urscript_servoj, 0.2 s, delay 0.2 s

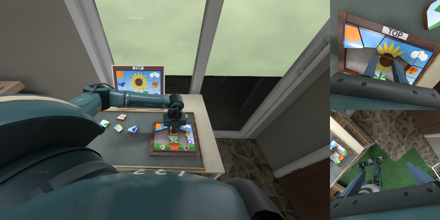R joints -9 132 34 100 -45 100 -150, 362 -316 1281, 0 0 -100, 0 -100 0, 110. L joints 57 44 -80 98 -116 80 89, 438 200 820, 0 0 -100, 57 -82 0, 37. Torso joints 439. Base. Head 32 46. Camera 98 43 1368, 59 37 -72, 53 -85 0
servoj([-0.1618, 2.3042, 0.6000, 1.7380, -0.7832, 1.7384, -2.6143]) # right
rq_move(0) # right
servoj([0.9883, 0.7605, -1.3893, 1.7073, -2.0166, 1.4017, 1.5530]) # left
rq_move(169) # left
set_torso([0.439])
set_base([0.000, 0.000, 0.0000])
set_head([0.5574, 0.8023])

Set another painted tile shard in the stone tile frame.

servoj([0.9818, 0.7590, -1.3920, 1.7026, -2.0226, 1.3937, 1.5517]) # left
rq_move(192) # left
set_base([0.000, 0.000, 0.0001])
set_head([0.5561, 0.8013])
